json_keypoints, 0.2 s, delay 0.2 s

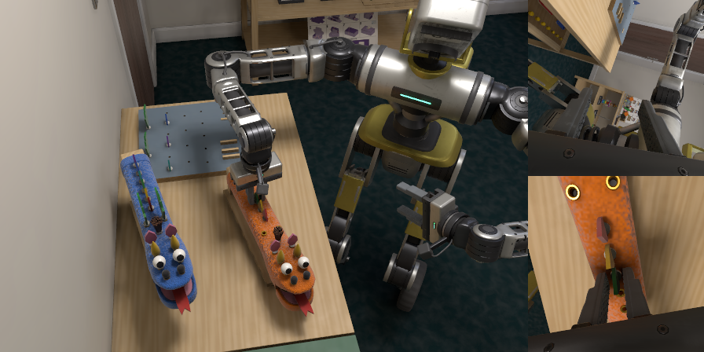R 428 -267 139, 0 0 -100, 76 -65 0, 18. L 328 57 203, -44 -84 -31, -15 -27 95, 56. Base. Camera 1109 84 1107, -59 -29 -76, -44 90 1
{"right": {"points": [428.3, -266.7, 259.0, 413.6, -254.8, 139.0, 442.4, -279.6, 139.0]}, "left": {"points": [381.5, 158.2, 239.6, 322.8, 46.8, 239.1, 334.1, 67.1, 166.8]}, "base": [0.0, 0.0, 0.000]}

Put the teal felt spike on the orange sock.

{"right": {"points": [428.0, -267.1, 285.0, 412.8, -255.3, 165.1, 441.6, -280.1, 165.0]}, "left": {"points": [381.6, 158.2, 239.1, 323.0, 46.8, 238.5, 334.3, 67.1, 166.2]}}
